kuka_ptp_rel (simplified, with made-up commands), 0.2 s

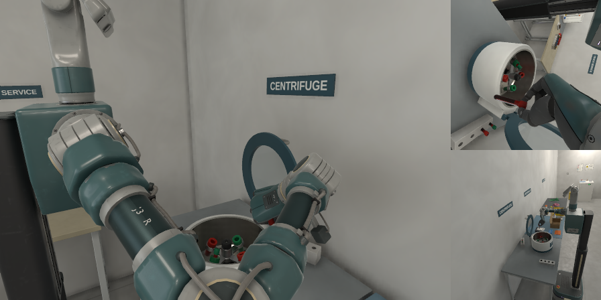R joints 25 63 -22 111 111 -83 -136, 442 -185 263, 52 51 -68, -82 53 -23, 4, tips 15 33 124, 16 58 125, 6 45 63, -10 43 56, -22 42 51. Torso joints 783. Base. Camera 59 -653 605, 46 85 -25, 87 -48 -3

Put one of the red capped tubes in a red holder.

PTP_REL {A1 2.08, A2 -3.35, A3 -5.19, A4 7.71, A5 -7.52, A6 -0.53, A7 6.04}
GRIP(0.0)
